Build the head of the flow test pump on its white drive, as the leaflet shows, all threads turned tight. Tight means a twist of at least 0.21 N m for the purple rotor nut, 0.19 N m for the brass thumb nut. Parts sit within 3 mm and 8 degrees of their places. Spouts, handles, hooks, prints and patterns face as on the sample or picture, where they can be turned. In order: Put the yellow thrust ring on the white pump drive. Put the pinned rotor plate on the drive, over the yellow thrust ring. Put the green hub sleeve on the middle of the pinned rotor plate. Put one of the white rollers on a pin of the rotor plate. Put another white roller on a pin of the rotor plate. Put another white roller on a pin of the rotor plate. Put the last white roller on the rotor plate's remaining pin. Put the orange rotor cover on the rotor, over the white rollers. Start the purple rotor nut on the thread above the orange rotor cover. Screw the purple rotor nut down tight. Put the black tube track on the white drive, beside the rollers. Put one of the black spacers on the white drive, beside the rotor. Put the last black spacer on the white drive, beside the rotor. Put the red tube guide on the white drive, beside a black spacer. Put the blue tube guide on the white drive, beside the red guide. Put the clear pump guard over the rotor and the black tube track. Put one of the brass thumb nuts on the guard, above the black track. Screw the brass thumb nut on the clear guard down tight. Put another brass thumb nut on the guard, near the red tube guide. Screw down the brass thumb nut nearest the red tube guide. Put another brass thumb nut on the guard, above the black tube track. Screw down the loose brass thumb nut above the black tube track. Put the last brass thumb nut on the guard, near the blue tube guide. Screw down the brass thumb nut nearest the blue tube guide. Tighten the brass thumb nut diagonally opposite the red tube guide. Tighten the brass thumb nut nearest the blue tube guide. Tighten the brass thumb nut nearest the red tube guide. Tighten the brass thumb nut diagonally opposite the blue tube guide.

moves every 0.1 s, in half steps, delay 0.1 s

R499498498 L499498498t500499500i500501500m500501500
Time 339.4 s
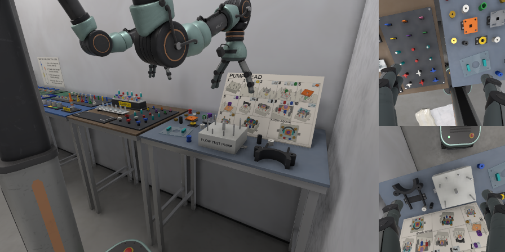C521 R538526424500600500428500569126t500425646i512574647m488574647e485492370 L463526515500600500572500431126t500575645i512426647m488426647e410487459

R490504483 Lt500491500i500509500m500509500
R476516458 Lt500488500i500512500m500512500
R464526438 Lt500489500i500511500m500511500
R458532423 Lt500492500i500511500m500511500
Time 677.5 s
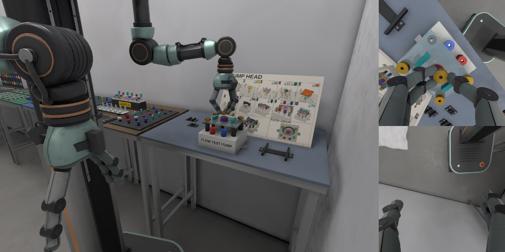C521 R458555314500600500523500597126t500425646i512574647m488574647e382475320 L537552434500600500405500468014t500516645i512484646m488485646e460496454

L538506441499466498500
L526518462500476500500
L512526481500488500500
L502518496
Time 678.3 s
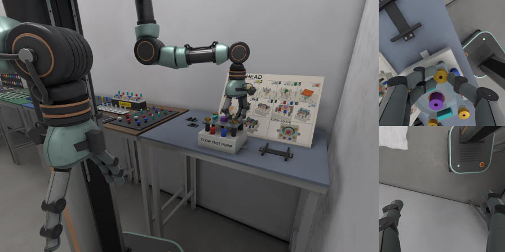C521 R458555314500600500523500597126t500425646i512574647m488574647e382475320 L543556425500600500413500452014t500516645i512484646m488485646e466496444

hold
L499500503
hold
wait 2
L497500502
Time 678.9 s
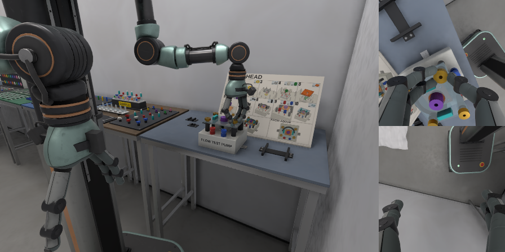C521 R458555314500600500523500597126t500425646i512574647m488574647e382475320 L543557426500600500412500452014t500516645i512484646m488485646e466496444

hold
L499502503
L499504503
L498506501
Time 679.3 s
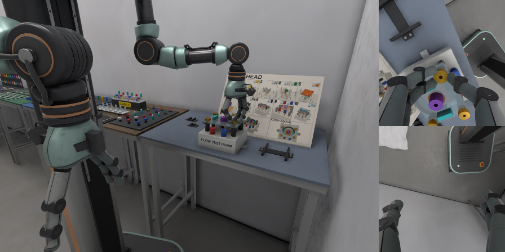C521 R458555314500600500523500597126t500425646i512574647m488574647e382475320 L543557426500600500412500452014t500516645i512484646m488485646e466496444

L498506501
hold
hold
L499500503500540500500t500489495i500507498m500509496
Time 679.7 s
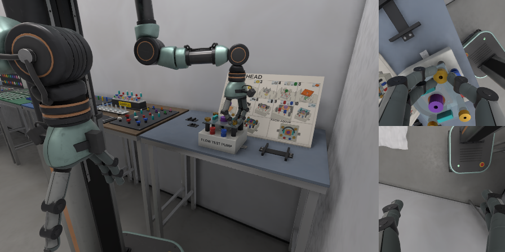C521 R458555314500600500523500597126t500425646i512574647m488574647e382475320 L543558426500600500412500452014t500516645i512484646m488485646e466496444

L499500503500580500500t500485493i500510497m500512495
L499498503500594500500t500484493i500511497m500513495
L499498503500598500500t500483493i500512496m500514495
L501498502500596500500
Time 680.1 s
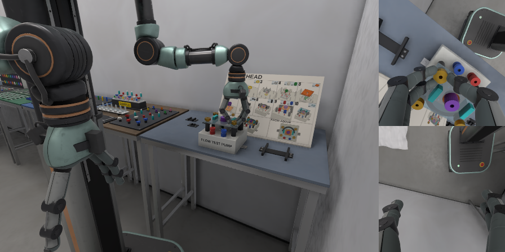C521 R458555314500600500523500597126t500425646i512574647m488574647e382475320 L543558426500600500401500515013t500516644i512485646m488486646e465496444

L501498502500596500500
L501498502500598500500
L501500502500598500500t500488495i500508497m500509496
L501500502500598500500t500496499i500503499m500503499
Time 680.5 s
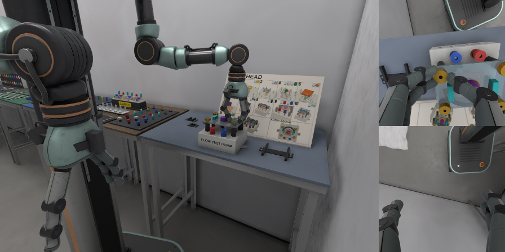C521 R458555314500600500523500597126t500425646i512574647m488574647e382475320 L543558426500600500436500577013t500516645i512485646m488486646e466496445

L500498500500582500500t500501500i500499500m500499500
L498500501500510500500t500502500i500498500m500498500
L498500501500432500500t500503500i500497500m500497500
L497500499500396500500t500503500i500497500m500497500
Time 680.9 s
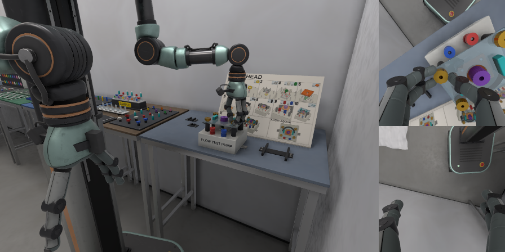C521 R458555314500600500523500597126t500425646i512574647m488574647e382475320 L543558426500600500444500583019t500519645i512482646m488483646e466496445

L497498499500390500500i500497500
L497498499500388500500i500498500
L497498499500386500500m500498500
L499500498500388500500t500501500i500499500m500498500
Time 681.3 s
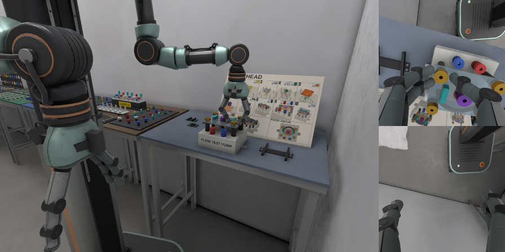C521 R458555314500600500523500597126t500425646i512574647m488574647e382475320 L543558426500600500401500514023t500521645i512480646m488481646e466496444

L500500500500390500500t500496500i500504500m500504500
L500498500500388500500m500504500
L500498500500404500500t500496500i500504500m500504500
L498498501499480498500i500501500m500501500
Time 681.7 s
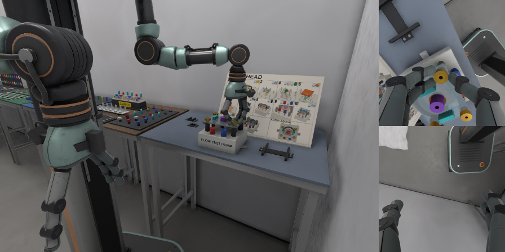C521 R458555314500600500523500597126t500425646i512574647m488574647e382475320 L543558425500600500420500440019t500519646i512483646m488482647e466496444

L497500502500562500500t500489495i500507497m500509497
L498500504500604500500t500480491i500514495m500515494
L499498503500614500500i500514494
L499498503500610500500t500486494i500511496m500511496
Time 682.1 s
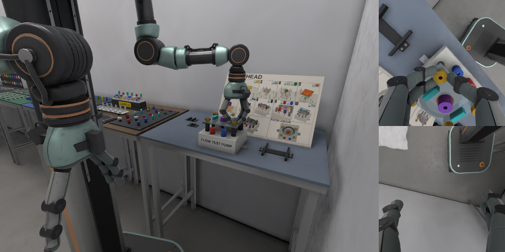C521 R458555314500600500523500597126t500425646i512574647m488574647e382475320 L543558426500600500400500499013t500516644i512485645m488485646e466496444

L501498502500610500500
L501498502500612500500t500487495i500510497
L501498502498612501500t500490496i500507497m500508497
L501498502498614501500t500496499i500502499m500503499
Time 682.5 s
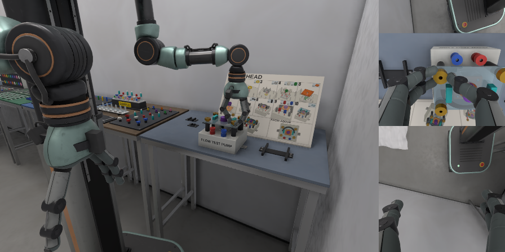C521 R458555314500600500523500597126t500425646i512574647m488574647e382475320 L543558426500600500431500572014t500516645i512485646m488485646e466496445

L501498502500598500500t500501500i500499500m500499500
L500498500500518500500t500502500i500498500m500498500
L498498501500436500500t500503500i500497500m500496500
L498498501500396500500m500497500
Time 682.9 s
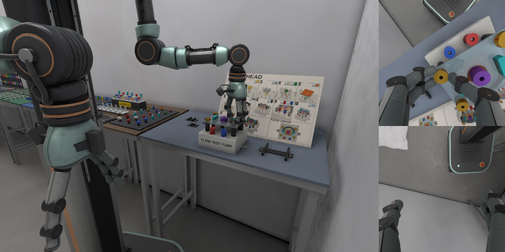C521 R458555314500600500523500597126t500425646i512574647m488574647e382475320 L543558426500600500444500583019t500519645i512483646m488483646e466496445

L497498499500390500500t500501499
L497500499500390500500
L497500499500386500500t500501500i500499500m500499500
L497500499500388500500i500498500m500498500
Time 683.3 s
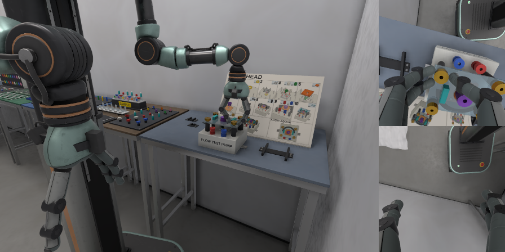C521 R458555314500600500523500597126t500425646i512574647m488574647e382475320 L543558426500600500401500515022t500520644i512481646m488481646e466496444

L497498499500388500500t500498501i500502501m500503501
L500498500500388500500t500497501i500503501
L500498500500404500500t500496500m500504500
L500498500500480500500i500502499
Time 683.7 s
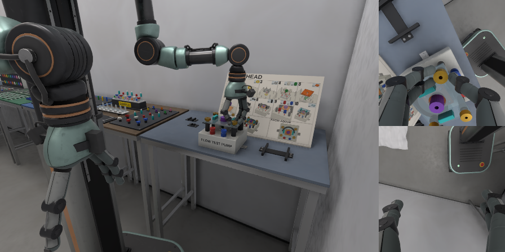C521 R458555314500600500523500597126t500425646i512574647m488574647e382475320 L543558425500600500420500440019t500519646i512483647m488482647e466496444

L497500502500562500500t500488495i500509496m500510496
L498500504500604500500t500480491i500515494m500517493
L498498504500612500500t500481491
L500498504500614500500t500487494i500509497m500511496
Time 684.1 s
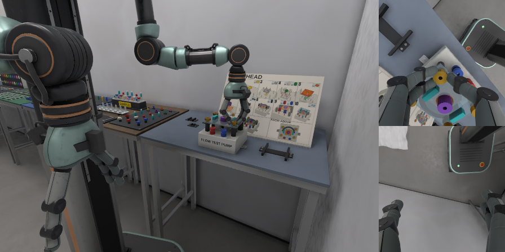C521 R458555314500600500523500597126t500425646i512574647m488574647e382475320 L543558426499600500400499497013t500516644i512486645m488485646e466496444

L500498504499612498500
L502496503499610498500t500485494i500510497m500512496
L501498502500610500500t500488495i500508497m500510497
L501498502500610500500t500496499i500503499m500503499
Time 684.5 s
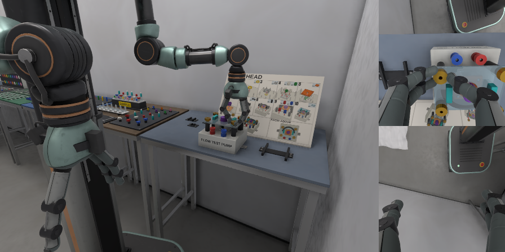C521 R458555314500600500523500597126t500425646i512574647m488574647e382475320 L543558426500600500431500573014t500516644i512486645m488485646e466496445

L501498502500596500500t500501500i500499500m500499500
L501498502500520500500t500502500i500498500m500498500
L500498500500438500500t500503500i500497500m500497500
L497498499500396500500
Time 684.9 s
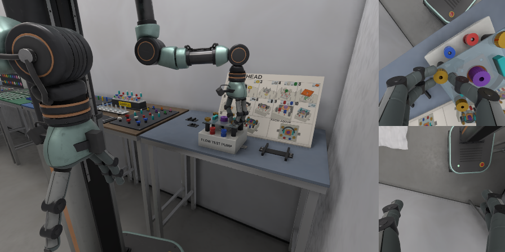C521 R458555314500600500523500597126t500425646i512574647m488574647e382475320 L543558426500600500444500583019t500519645i512483646m488483646e466496445

L497498499500388500500
L497500499500390500500t500500499
L497500499500388500500t500501500i500498500m500498500
L497500499500388500500t500502500
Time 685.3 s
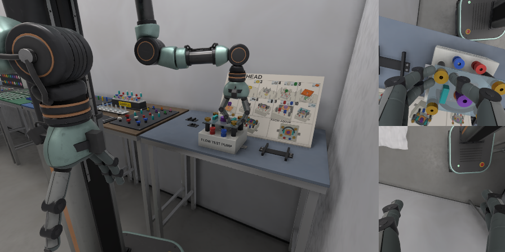C521 R458555314500600500523500597126t500425646i512574647m488574647e382475320 L543558426500600500401500515022t500520645i512482646m488481646e466496444

L497498499500388500500t500498501i500502501m500504500
L500498500500388500500t500497501
L500498500500402500500t500496500i500504500
L498500501500482500500t500498499i500501499m500502499
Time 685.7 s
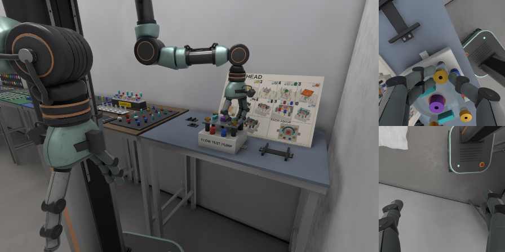C521 R458555314500600500523500597126t500425646i512574647m488574647e382475320 L543558425500600500420500440019t500519646i512483647m488482647e466496444

L497500502500562500500t500489495i500507497m500509496
L498500504500604500500t500481491i500514494m500515494
L499498503500612500500t500477489i500518493m500518493
L499496503500610500500t500484493i500513495m500513495
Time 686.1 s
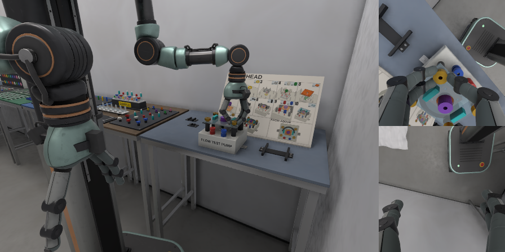C521 R458555314500600500523500597126t500425646i512574647m488574647e382475320 L543558426500600500400500498013t500515644i512486645m488485645e466496444

L499496503500610500500t500485494i500511496m500512496
L501498502500612500500t500486494
L501498502500608500500t500489496i500508497m500509497
L501498502500592500500t500496498i500503499m500503499
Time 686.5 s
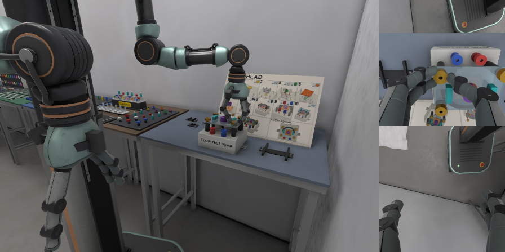C521 R458555314500600500523500597126t500425646i512574647m488574647e382475320 L543558426500600501431500572013t500516644i512485645m488485646e466496444

L501498502500566500500t500501500i500499500m500499500
L501498502500538500500t500502500i500498500m500498500
Lt500502500i500497500m500497500
L498498501
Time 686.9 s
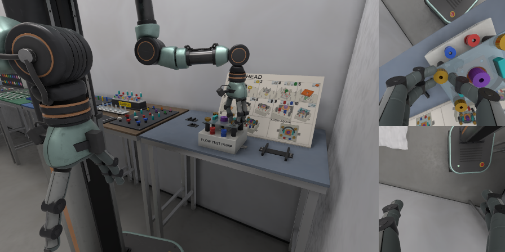C521 R458555314500600500523500597126t500425646i512574647m488574647e382475320 L543558426500600501457499590019t500519645i512483646m488483646e466496444

hold
L498500501498500501500
L498500501t500501500i500499500m500498500
L498498501500478500500i500498500
L497498499500438500500t500502501i500498501m500498501
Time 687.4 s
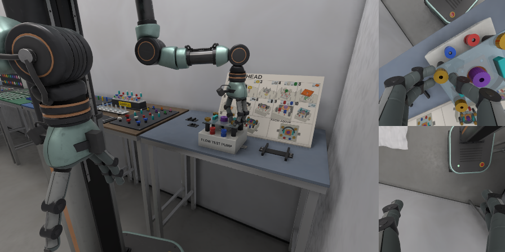C521 R458555314500600500523500597126t500425646i512574647m488574647e382475320 L543558426500600500455500589021t500520645i512481646m488481646e466496445

L497500499500410500500t500502501i500498501
L497500499500400500500m500498501
L497498499500400500500t500501500m500499500
L498498501500400500500t500501500i500499500
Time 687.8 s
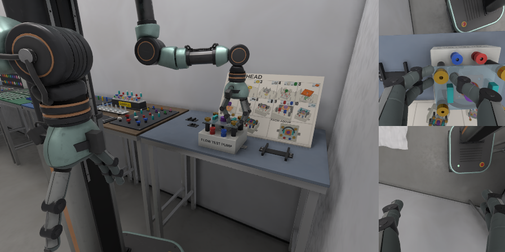C521 R458555314500600500523500597126t500425646i512574647m488574647e382475320 L543558426500600500410500543025t500522645i512479646m488479647e466496444

L498500501500398500500
L498500501500396500500
L499498498500398500500t500495500i500505500m500505500
L499498498500398500500i500505500
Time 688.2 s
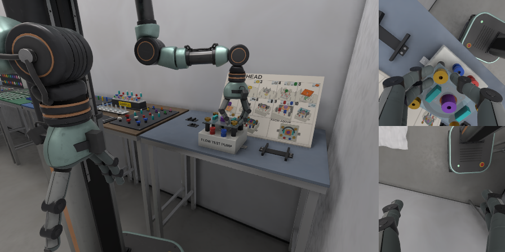C521 R458555314500600500523500597126t500425646i512574647m488574647e382475320 L543558426500600500405500468026t500522645i512479646m488479647e466496444

L500498500500448500500t500495500i500505500m500505500
L499500503500532500500t500497499i500502499m500503499
L498500504500590500500t500488495i500508497m500511496
L498498504500610500500t500480491i500514495m500516494
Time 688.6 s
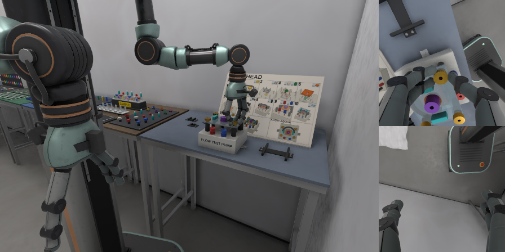C521 R458555314500600500523500597126t500425646i512574647m488574647e382475320 L543558425499600500410499457017t500517645i512484646m488483647e466496444

L499498503499612498500i500513495
L499498503499612498500t500488495i500509497m500510497
L501496502500612500500i500507497m500509497
L501498502500612500500t500489496m500508497
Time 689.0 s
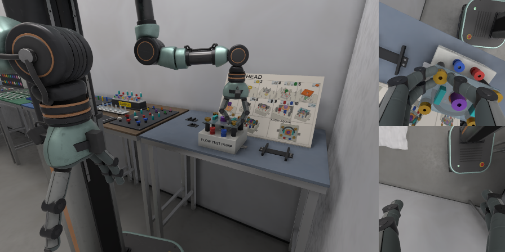C521 R458555314500600500523500597126t500425646i512574647m488574647e382475320 L543559426500600500407500538014t500516645i512485646m488484646e466496445

L501498502500614500500t500494498i500504499m500504499
L501498502500614500500t500499500i500501500m500501500
L501498502500562500500t500501500i500499500m500499500
L500498500500474500500t500502500i500497500m500497500
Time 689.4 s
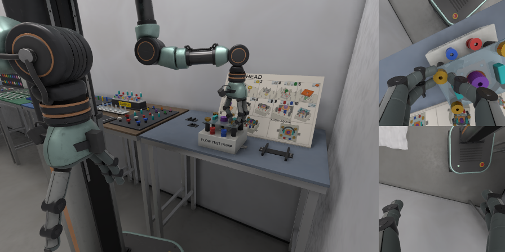C521 R458555314500600500523500597126t500425646i512574647m488574647e382475320 L543558426500600500462500593016t500517645i512485646m488484647e466496445

L498498501500412500500t500503500i500496500m500496500
L497498499500390500500
L497500499500386500500t500502499
L497500499500386500500t500501499
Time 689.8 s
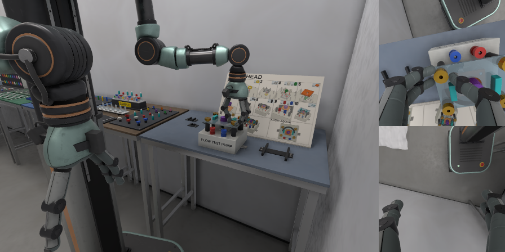C521 R458555314500600500523500597126t500425646i512574647m488574647e382475320 L543558426500600500415500553023t500520645i512481646m488480647e466496444

L497500499500390500500t500501500i500499500m500499500
L497498499500390500500
L500498500500388500500t500497501i500504501m500505500
L500498500500386500500
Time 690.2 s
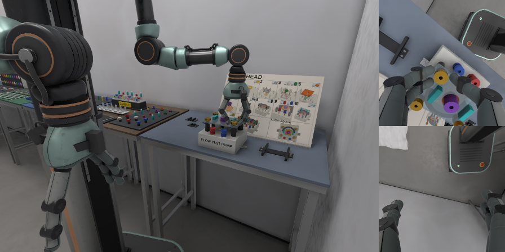C521 R458555314500600500523500597126t500425646i512574647m488574647e382475320 L543558426500600500404500474025t500521645i512480646m488479647e466496444

L500498500500436500500t500495500i500504500m500505500
L498500501500526500500t500496499i500503499m500504499
L495500503500590500500t500488496i500508497m500510497
L498498504500610500500t500483492i500512495m500514494
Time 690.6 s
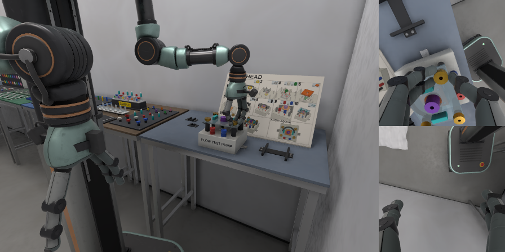C521 R459555314500600500523500597126t500425646i512574647m488574647e382475320 L543558425499600500409499458016t500517646i512484646m488484647e466496444

L499498503500610500500t500487494i500510496m500511496
L499498503499612498500t500492497i500507498m500507498
L501498502499612498500t500493497i500506498m500506498
L501498502500610500500
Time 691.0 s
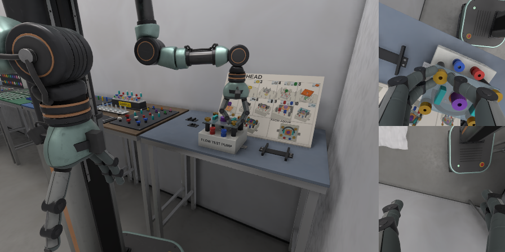C521 R458555314500600500523500597126t500425646i512574647m488574647e382475320 L543559426500600500408500539014t500516645i512485646m488484647e465496445

L501498502500610500500t500496499i500503499m500503499
L501498502500614500500t500499500i500500499m500501500
L501498502500562500500t500501500i500498500m500498500
L498498501500474500500t500502500i500497500m500497500
